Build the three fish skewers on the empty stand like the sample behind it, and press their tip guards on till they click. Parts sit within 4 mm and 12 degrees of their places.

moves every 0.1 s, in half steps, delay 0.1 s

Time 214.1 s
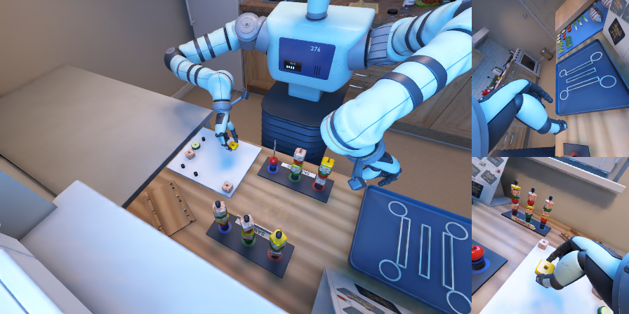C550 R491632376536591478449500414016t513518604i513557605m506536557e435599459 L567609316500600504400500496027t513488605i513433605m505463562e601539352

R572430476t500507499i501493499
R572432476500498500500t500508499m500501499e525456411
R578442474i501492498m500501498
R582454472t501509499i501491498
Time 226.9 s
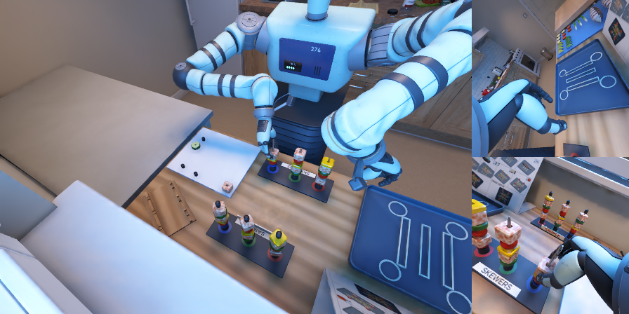C550 R520635366535592483451502413017t513518605i513560605m506537553e449597428 L567609316500600504400500496027t513488605i513433605m505463562e601539352

R478494516t500492500i500508500m500499503
R460494523500498500500t500489500i500510500m500499506
R442496531506496500500i500508500m500499506
R426502536513492499500t500495500i500505500m500500505
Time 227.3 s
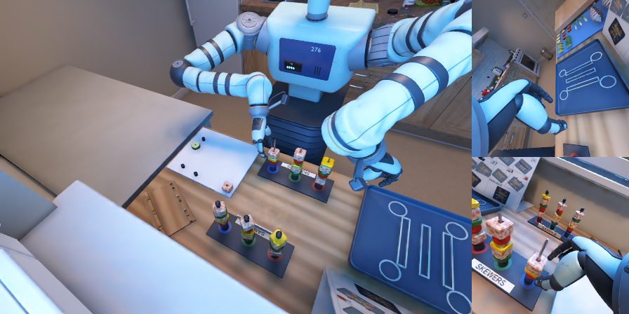C550 R515634368535592483452502413027t513512605i513567605m506536556e445597433 L567609316500600504400500496027t513488605i513433605m505463562e601539352

R415506536522488500500
R410510538530486498500m500501502
R409510536530484498500
R407512537526484500500
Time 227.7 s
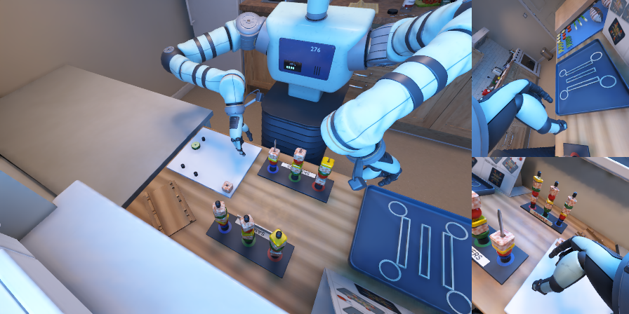C550 R497636377537593500459517410035t513507605i513571605m506536561e436591450 L567609317500600504400500496027t513488605i513433605m505463562e601539352

R408512539515490500500
R409512541503496501500
R408512545487500501500
R407512546476504499500
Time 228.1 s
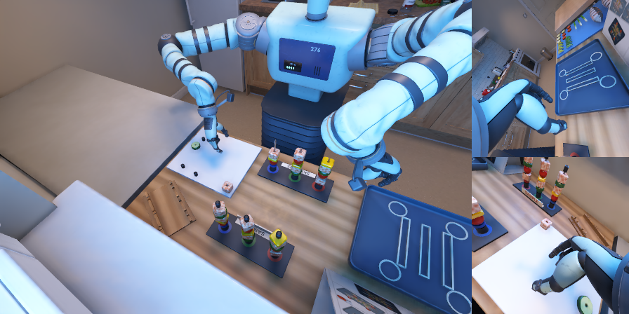C550 R476640385537592514466527410035t513507605i513571605m506537562e432587466 L567609316500600504400500496027t513488605i513433605m505463562e601539352

R409512547470508500500
R417514544467510499500
R434520534473508498500
R453526522482504499500
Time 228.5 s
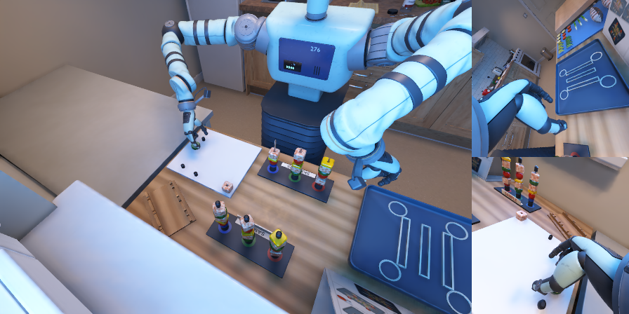C550 R455643394538592492461508408035t513507605i513571605m506537562e433583490 L567609317500600504400500496027t513488605i513433605m505463562e601539352

R475522513489502500500
R492514506
R503506501500500500500
R504500500
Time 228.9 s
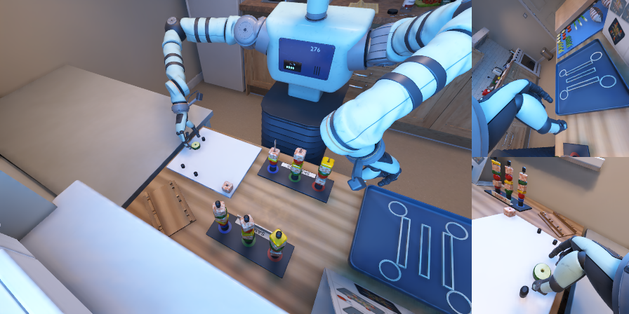C550 R448648397538591483460500409035t513507605i513571605m506537562e434584495 L567609316500600504400500496027t513488605i513433605m505463562e601539352

hold
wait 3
R504496498
hold
R504496500
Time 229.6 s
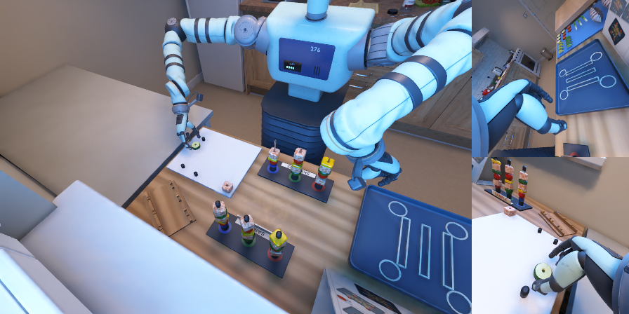C550 R448648396539591483460500408035t513507605i513571605m506537562e434584495 L567609317500600504400500496027t513488605i513433605m505463562e601539352

hold
hold
R503508501t500503500i500497500
R502520499t500505500i500494500
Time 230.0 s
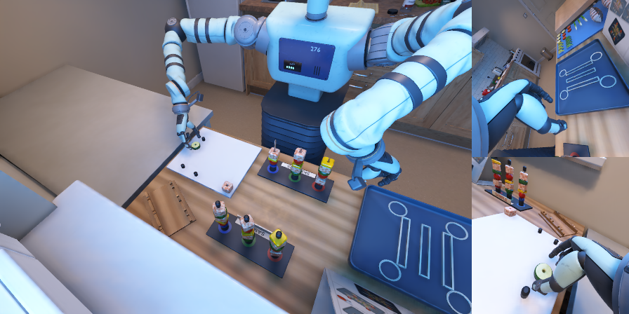C550 R449649396538591483460500408034t513507605i513571605m506537562e434584495 L567609317500600504400500496027t513488605i513433605m505463562e601539352

R502518499
R501510502t500504500i500495500
R503504501t500504500i500495500
Rt500504500i500495500
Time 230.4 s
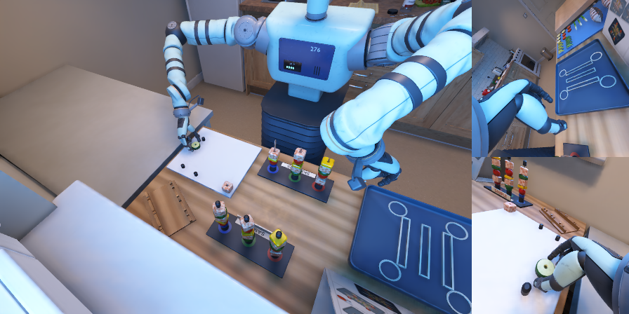C550 R448653396539591483460500408027t513512605i513565605m506537562e434587494 L567609317500600504400500496027t513488605i513433605m505463562e601539352

Rt500504500i500496500
Rt500504500i500496500
Rt499505500i500496500
Rt499501500i500499500
